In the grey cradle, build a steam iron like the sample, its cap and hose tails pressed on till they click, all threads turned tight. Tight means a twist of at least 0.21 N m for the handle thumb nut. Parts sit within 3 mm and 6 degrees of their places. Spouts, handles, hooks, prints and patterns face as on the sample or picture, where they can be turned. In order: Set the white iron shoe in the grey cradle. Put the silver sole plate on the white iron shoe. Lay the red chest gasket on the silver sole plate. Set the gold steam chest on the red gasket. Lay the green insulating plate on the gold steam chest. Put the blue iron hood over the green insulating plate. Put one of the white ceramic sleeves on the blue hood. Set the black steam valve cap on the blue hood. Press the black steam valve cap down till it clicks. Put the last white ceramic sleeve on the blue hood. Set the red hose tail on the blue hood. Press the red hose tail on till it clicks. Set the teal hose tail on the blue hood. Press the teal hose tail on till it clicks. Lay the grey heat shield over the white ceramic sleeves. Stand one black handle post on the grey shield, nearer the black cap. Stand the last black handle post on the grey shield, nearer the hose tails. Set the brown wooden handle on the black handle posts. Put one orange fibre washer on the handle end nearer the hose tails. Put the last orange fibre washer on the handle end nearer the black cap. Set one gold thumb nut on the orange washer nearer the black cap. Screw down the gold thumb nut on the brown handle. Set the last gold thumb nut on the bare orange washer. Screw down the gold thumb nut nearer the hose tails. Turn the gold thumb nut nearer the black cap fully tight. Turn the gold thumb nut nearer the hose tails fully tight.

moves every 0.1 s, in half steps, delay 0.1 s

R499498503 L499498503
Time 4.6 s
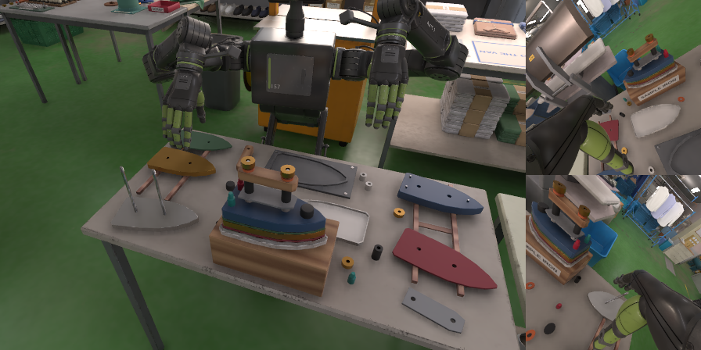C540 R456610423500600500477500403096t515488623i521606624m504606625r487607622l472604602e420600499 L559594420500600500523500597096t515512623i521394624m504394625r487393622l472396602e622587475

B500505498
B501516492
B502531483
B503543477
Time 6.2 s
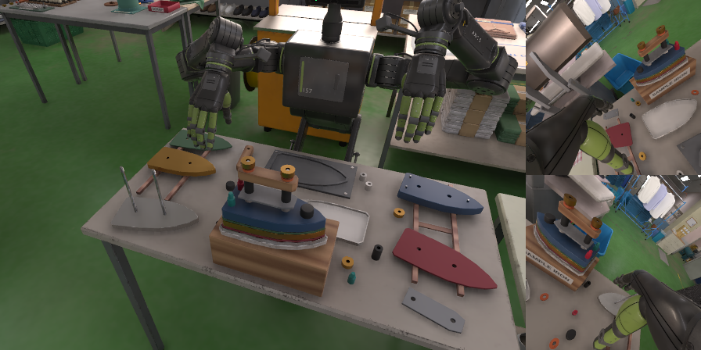C540 R471610422500600500466500406096t515488623i521606624m504606625r487607622l472604602e445600502 L573594407499600500535500594096t515512623i521394624m504394625r487393622l472396602e642587453

hold
hold
R501498502
R507500500498498497500
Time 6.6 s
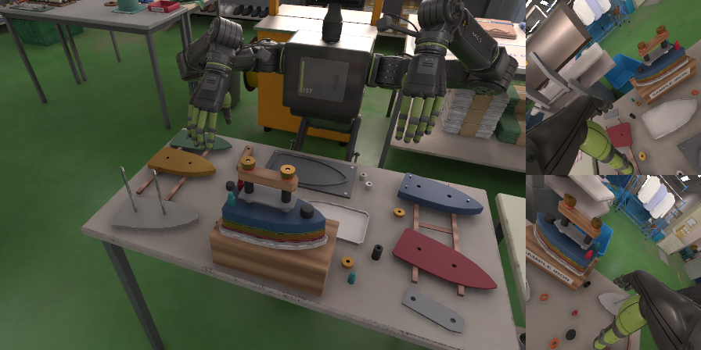C540 R471610422500600500466500406096t515488623i521606624m504606625r487607622l472604602e445600502 L573594407500600500535500594096t515512623i521394624m504394625r487393622l472396602e643587453

R513502499498498492500
R518502499497496488500e496500505
R526502497495494484500e493498508
R530502496495494480500e493500508
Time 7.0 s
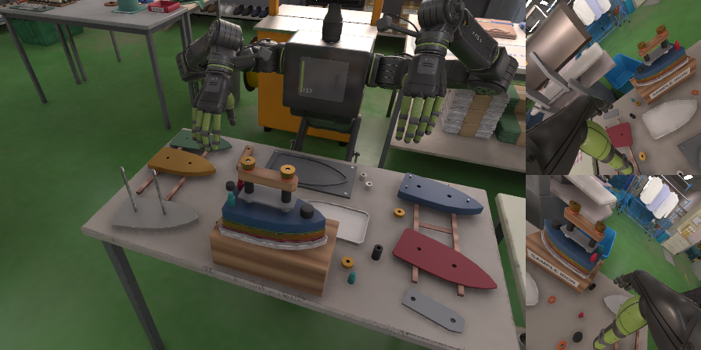C540 R474611421507600498468500405096t515488623i521606624m504606625r487607622l472604602e445601502 L573594407500600500535500594096t515512623i521394624m504394625r487393622l472396602e643587453

R539504496495494475500e494506506
R546502496493494469500e492504507
R553502499495494464500e490506511
R557498502494494457500e487504514
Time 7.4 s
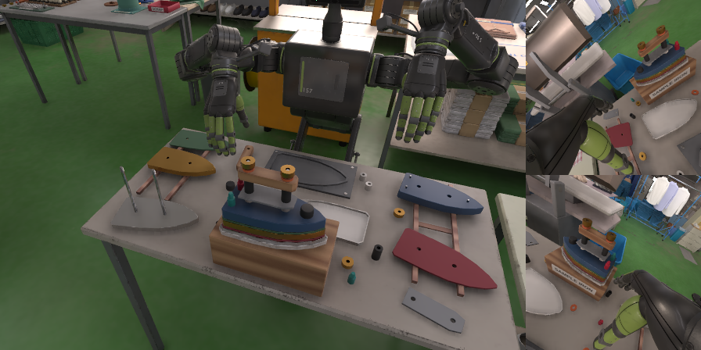C540 R484612420527596495473502404096t515488623i521606624m504606625r487607622l472604602e443601504 L573594407500600500535500594096t515512623i521394624m504394625r487393622l472396602e643587453

R560492504495494452500e487504514
R564482507498496445500e487506514
R565476508500498440500e487506514
R562470510503502433500e485508518
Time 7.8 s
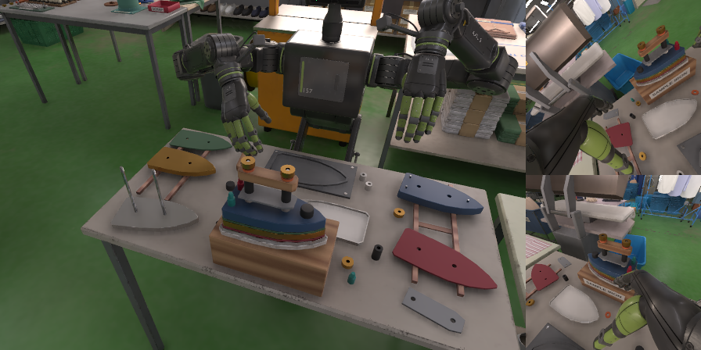C540 R499609420560580494479509403096t515488623i521606624m504606625r487607622l472604602e441602507 L573594407500600500535500594096t515512623i521394624m504394625r487393622l472396602e642587453

R555460512507504429500e484506521
R547450512509508425500e484508521
R533440509514510420500e484510521
R516436504518514413500e484508523
